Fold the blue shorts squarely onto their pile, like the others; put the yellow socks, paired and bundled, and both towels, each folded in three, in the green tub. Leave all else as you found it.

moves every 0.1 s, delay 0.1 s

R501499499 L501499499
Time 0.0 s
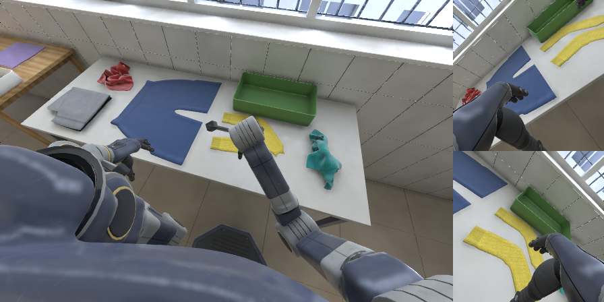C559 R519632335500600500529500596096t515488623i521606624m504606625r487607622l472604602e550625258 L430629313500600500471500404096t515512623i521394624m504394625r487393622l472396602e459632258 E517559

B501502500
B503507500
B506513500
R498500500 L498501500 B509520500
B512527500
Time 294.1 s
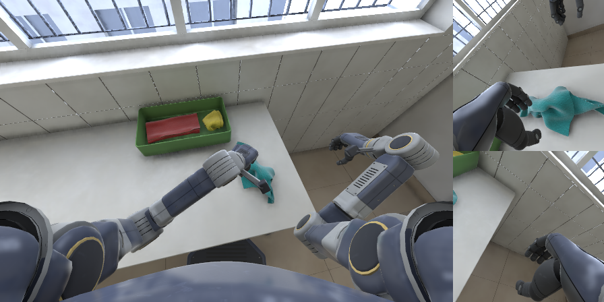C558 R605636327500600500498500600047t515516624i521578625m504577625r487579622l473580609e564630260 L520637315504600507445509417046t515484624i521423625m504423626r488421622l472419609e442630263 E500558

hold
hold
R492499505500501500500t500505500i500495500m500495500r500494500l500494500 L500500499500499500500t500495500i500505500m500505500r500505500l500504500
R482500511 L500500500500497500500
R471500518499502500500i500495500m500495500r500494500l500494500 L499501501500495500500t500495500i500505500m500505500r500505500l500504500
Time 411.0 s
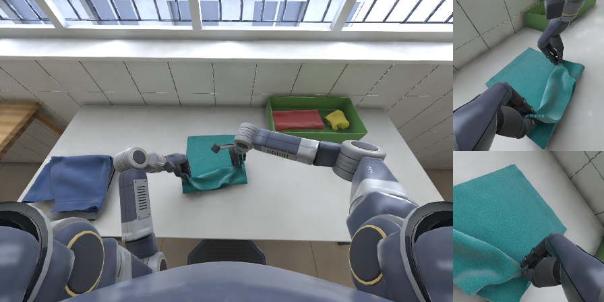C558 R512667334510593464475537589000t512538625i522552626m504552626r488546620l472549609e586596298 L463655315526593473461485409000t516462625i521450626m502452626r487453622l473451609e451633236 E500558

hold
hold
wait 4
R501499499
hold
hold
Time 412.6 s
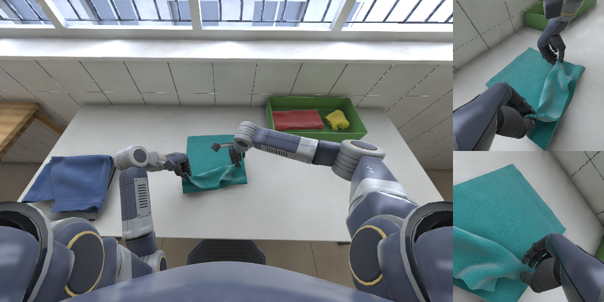C558 R513667335510593464475537589022t515529624i522566626m504567626r487569623l471569611e586596299 L463655316526593473460485409000t516462625i521450626m502452626r487453622l473451609e451633237 E500558

R500497499t500497500i499503500l501505499
R500497499m500501500
R501495497502500500500i500499500 L499498499
R502492495505500501500e508497497 L498497499
R502489493509500502500e513497494 L496495498
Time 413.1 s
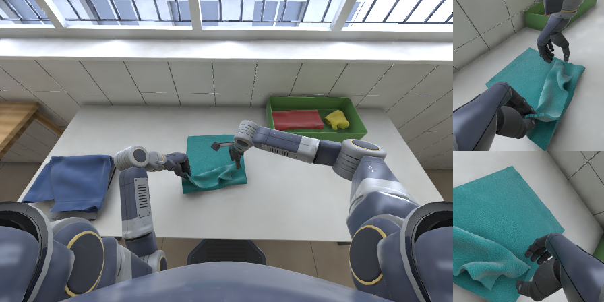C558 R513665335510593465475536590044t515517624i521577625m504576625r487576622l472578609e587595298 L463655316526593473460484409000t516462625i521450626m502452626r487453622l473451609e451633237 E500558

R502487490511500503500 L496494497
R501487488512500504500 L495493497
R501488487511499503500 L495492498
R500489485511499503500 L495492498
R500490483511500503500 L495492498
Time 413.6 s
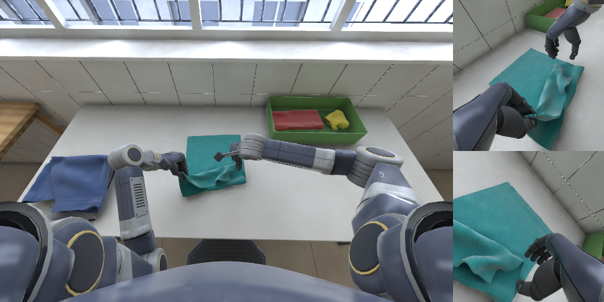C558 R513659331505599484473516595044t515517624i521576626m504576625r487576622l472578609e594596293 L461652315526593473460485409000t516462625i521450626m502452626r487453622l473451609e450633239 E500558

R499491480511500503500 L495492497
R499492480511500503500e508506487 L495492497
R499494483508500502500 L496493497
R499496487505500502500 L497495498
R499498493503500501500 L498497499
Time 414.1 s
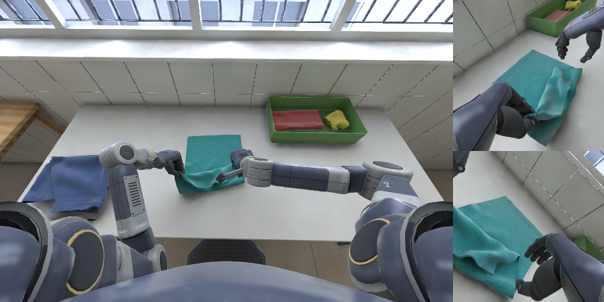C558 R513654322499600504473496596044t515517624i521576626m504576625r487576622l472578609e599600286 L458648314526593473460485409000t516462625i521450626m502452626r487453622l473451609e450633240 E500558

hold
hold
hold
R494499495502500501500t500496500i500504500m500504500r500504500l500505500
R488500491504501501500
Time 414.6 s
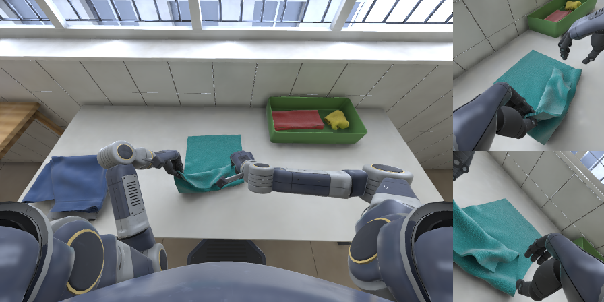C558 R512654321498600507473492596044t515517624i521576626m504576625r487577622l472579609e600601284 L458647314526593473460485409000t516462625i521450626m502452626r487453622l473451609e450633241 E500558

R482502487507501501500
R478504486509501502500
R478506486509501503500r500501500
R481507488509502503500e481515498
R484508491510502502500
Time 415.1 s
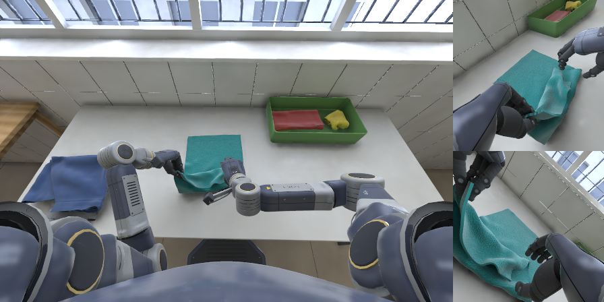C558 R502656315494598521476478594052t515514624i521580626m504580625r487581622l472583609e591609283 L458647314526593473460485409000t516462625i521450626m502452626r487453622l473451609e450633241 E500558

R486510494510501502500
R489515496511500503500
R491519497511500503500
R494518498509500503500
R497514498506500502500
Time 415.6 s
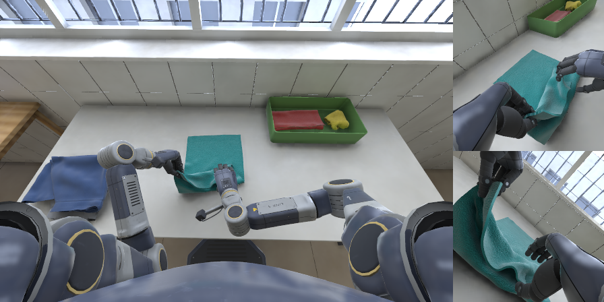C558 R495663313490591540479459589052t515513624i521580626m504580625r487581622l472583609e583615281 L458647314526593473460485409000t516462625i521450626m502452626r487453622l473451609e450633241 E500558

R499507499503500501500
R500502499501500500500
hold
hold
R498499500
R496499501
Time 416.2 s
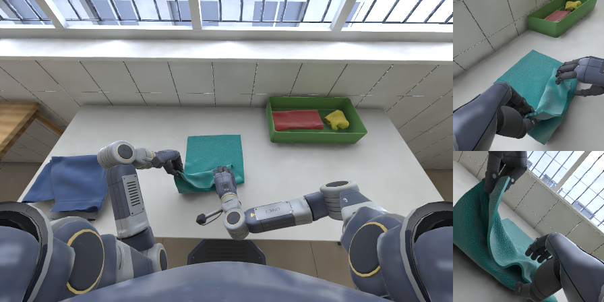C558 R495666313489589544479455587052t515513624i521580626m504580625r487581622l472583609e582617280 L458647314526593473460485409000t516462625i521450626m502452626r487453622l473451609e450633241 E500558

R494500503
R494500505
R496500506
R498500508
R500500508
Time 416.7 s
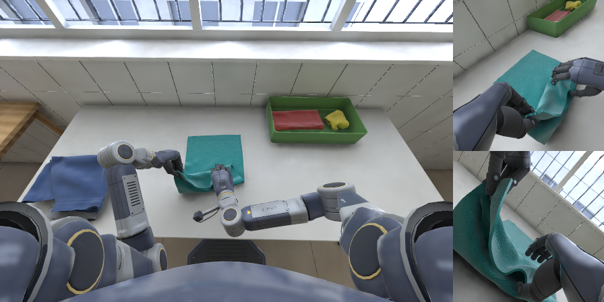C558 R492666316490589544479455587052t515513624i521580626m504580625r487581622l472583609e580618279 L458647314526593473460485409000t516462625i521450626m502452626r487453622l473451609e450633241 E500558

R501500508
R503500508
R505500508
R505499507
R505499506
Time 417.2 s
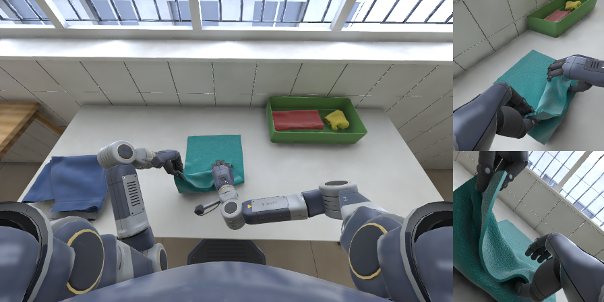C558 R493667321490589544479455587052t515513624i521580626m504580625r487581622l472583609e581617280 L458647314526593473460485409000t516462625i521450626m502452626r487453622l473451609e450633241 E500558

R505499505
R504499503
hold
R500500500
hold
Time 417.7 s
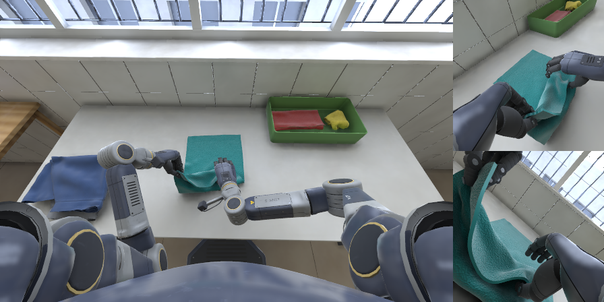C558 R495666323489589544479455587052t515513624i521580626m504580625r487581622l472583609e583615281 L458647314526593473460485409000t516462625i521450626m502452626r487453622l473451609e450633241 E500558

hold
R500500498t500504500i500496500m500496500r500496500l501496500
R501500497t500505500i500495500m500495500r500495500l501495500
R501500497499500500500t500505500i500495500m500495500r500495500l500495500
R501500498t500504500i500495500m500495500r500495500l500495500
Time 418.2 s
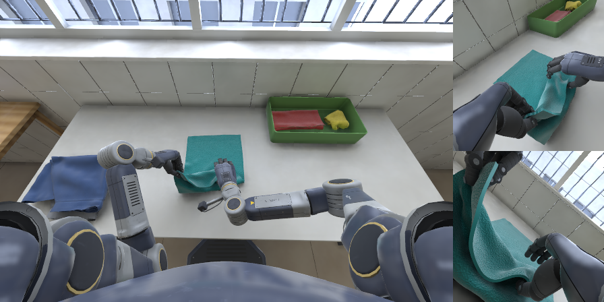C558 R495667323489589544479455587044t515517624i521576626m504576625r487577622l473579609e583615281 L458647314526593473460485409000t516462625i521450626m502452626r487453622l473451609e450633241 E500558

R501500498t500504500i500494500m500495500r500495500l500495500
Ri500494500m500495500r500495500l500495500
R500501497499500500500t500504500i500494500m500495500r500495500l500495500
R501501497t500504500i500494500m500495500r500495500l500495500
R501500498499500499500t500504500i500494500m500495500r500495500l500495500
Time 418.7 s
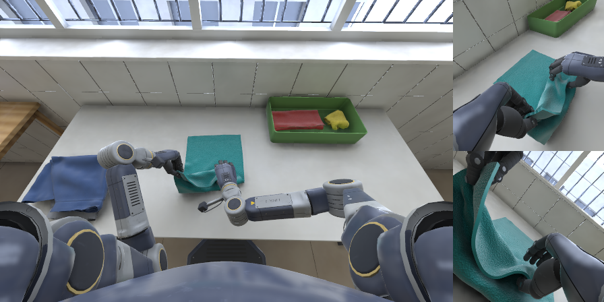C558 R495667322489590542479457588031t515522624i521567626m504569625r487569622l473571609e583615281 L458647314526593473460485409000t516462625i521450626m502452626r487453622l473451609e450633241 E500558

R501500498t499504500i500494500m500495500r500495500l500495500
R500500497t499504500i500494500m500495500r500495500l500495500
R501500497499500500500t500505500i500494500m500495500r500495500l500495500
R501500497t500505500i500494500m500495500r500495500l500495500
R501500497t500505500i500494500m500495500r500495500l500495500
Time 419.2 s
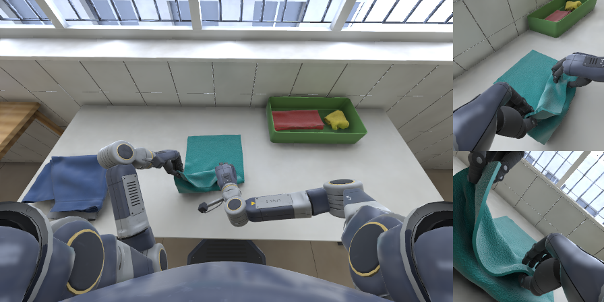C558 R496667321490591541479458588016t515529624i521558626m504561626r487561622l472563609e583615281 L458647314526593473460485409000t516462625i521450626m502452626r487453622l473451609e450633241 E500558

R501500496499500500500t500505500i500493500m500494500r500495500l500495500
R501500497t500505500i500493499m500494500r500494500l500495500
R501500498t500506500i500493499m500494500r500494500l500495500
R500500498499500500500t500507499m500494499r500494500l500495500
R500499498t500503499m500493499r500494500l500495500
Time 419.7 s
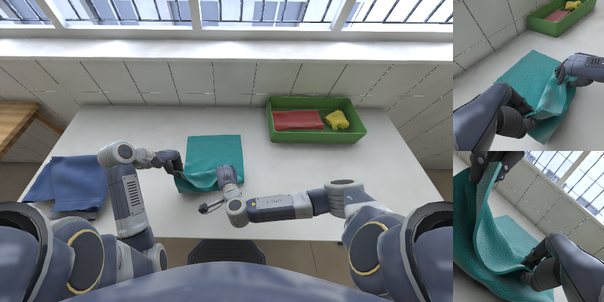C558 R496668320490591540479459589005t515533625i521551626m504554627r487553622l472555609e584615280 L458647314526593473460485409000t516462625i521450626m502452626r487453622l473451609e450633241 E500558

Rt500510497i499494498m501496498l500494500
R500499500499500499500t502523492i498488495m501494496
R500499500t503534485i498482492m501492494
Rt504536484i498480491m501490495
Rm501490495
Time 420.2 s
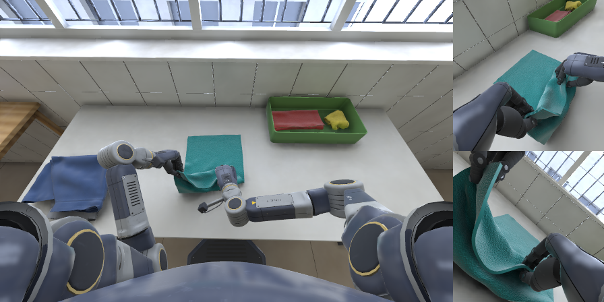C558 R496668320491592538478461589002t515534625i520552626m504552625r487548622l472549609e584615281 L458647314526593473460485409000t516462625i521450626m502452626r487453622l473451609e450633241 E500558

Rt504535484
Rm500489495
R500499499t504536483
hold
Ri497479490
R501495498499500500500e502496504 L501500499
R502490498497500499500 L501500498
R503486497496500499500 L502499497
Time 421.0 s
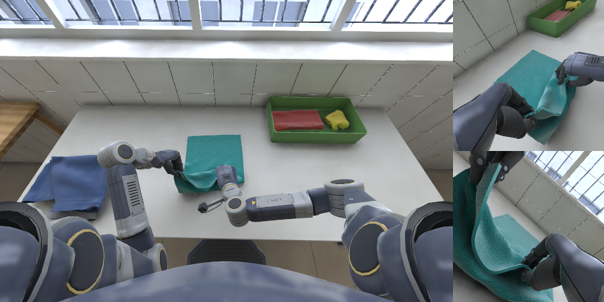C558 R496667320491592537478462590002t516534625i522551626m504552626r487548622l472548609e584615281 L458647314526593473460485409000t516462625i521450626m502452626r487453622l473451609e450633241 E500558

R505483495495500499500 L503499496501499500500
R506482494494500499500 L503499495502500499500
R507483493494500498500 L503499494
R508485491494500498500 L502499494502501499500
R509486489494500499500 L502500493
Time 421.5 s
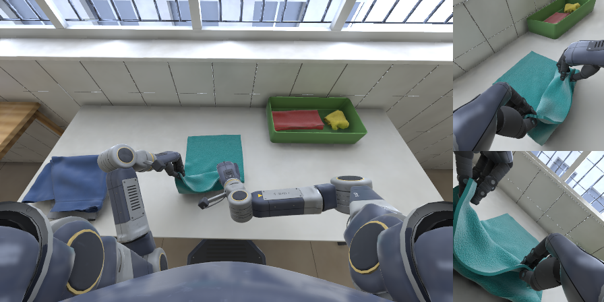C558 R499658317493596528477471593002t516534625i522551626m504552626r487548622l472548609e587612282 L459647313526593475460487409000t516462625i521450626m502452626r487453622l473451609e451633238 E500558

R509487487495500499500 L502500492501501500500
R510487487495500498500 L502499491502501500500
R510489486494500498500 L502500491502501499500
R509491485494500498500 L502500490501501499500
R508492484495499498500e505496502 L502499489501502499500
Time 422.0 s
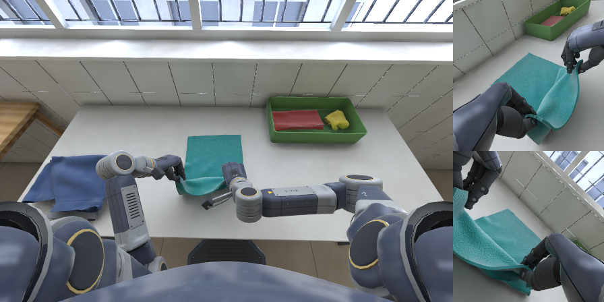C558 R504652310496598517477482596002t516534625i522551626m504552626r487548622l472548609e591610282 L460647309527594477458490410000t516462625i521450626m502452626r487453622l473451609e453632233 E500558

R507493484495499499500 L502499488502502499500
R507495484495499499500 L502500487502501499500
R507496483496499499500 L502500486502501499500
R506496481496499499500 L502499484502502499500
R505497481496499498500 L502500484
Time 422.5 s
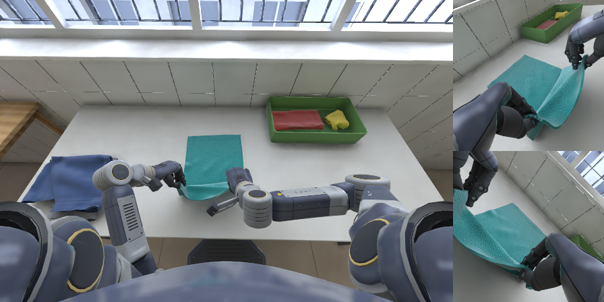C558 R508648301497600509475491596002t516534625i522550626m504551626r487548622l472548609e594608281 L461647303528594480456494410000t516462625i521450626m502452626r487453622l473451609e455631226 E500558

R504498485497499499500 L501500486501501499500
R503499489498499499500 L500500490
L500500495
hold
R500500499499500500500
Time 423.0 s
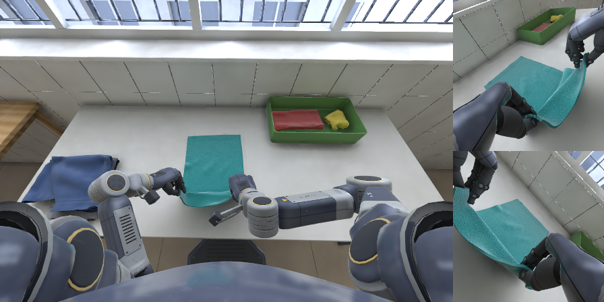C558 R510647294499600504473496596002t516534625i522550626m504551626r487548622l472548609e594609281 L462647297529594481454496411000t516462625i521450626m502452626r487453622l473451609e458629220 E500558

L500499499501500500500
hold
hold
hold
hold
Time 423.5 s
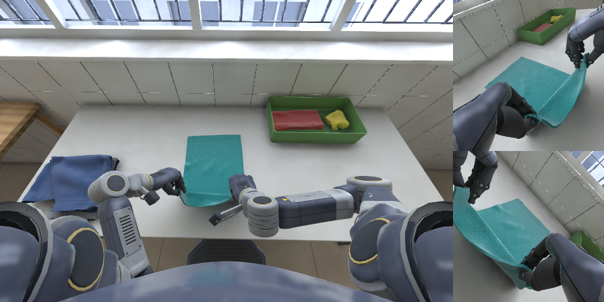C558 R510647294499600503473497596002t516534625i522550626m504551626r487548622l472548609e594609281 L462647297529594482454497411000t516462625i521450626m502452626r487453622l473451609e458629219 E500558

hold
hold
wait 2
R499497503498500500500 L500501500499499501500
R499495507496501500500 L500503502497497502500
R499494511493502500500 L500505505495496502500
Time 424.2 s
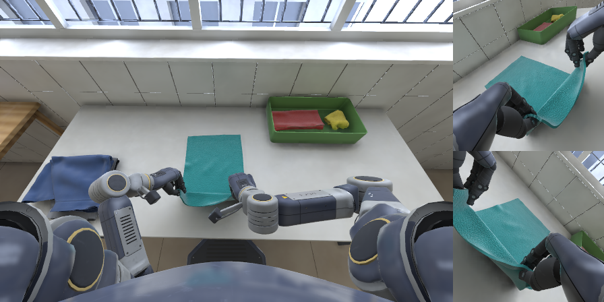C558 R510647295499600501473499596002t516534625i522550626m504551626r487548622l472548609e594609280 L462648297528594481455495411000t516462625i521450626m502452626r487453622l473451609e458629219 E500558

R499493514491502499500 L500505507494495503500
R499495516490502499500 L500505509493494503500
R499498516490503500500e495500505 L501504510493494503500
R499500517491504500500 L500503511493495503500
R500501518492503499500 L500502512492495503500
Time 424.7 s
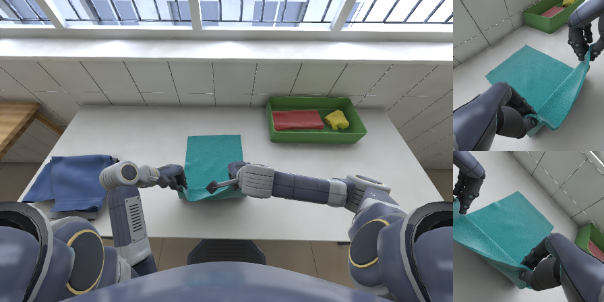C558 R509645303499599484478516596002t516533625i522550626m504551626r487548622l472548609e592610281 L462650302526592471465481408000t516462625i521450626m502452626r487453622l473451609e455631225 E500558

R500503518491503499500 L500502513492495502500
R500504518491504500500 L500502514493495502500
R500504517492504500500 L500503514492495503500
R500504516492503499500 L500503513492495503500
R500505516491503499500i497481491 L500504512492495502500
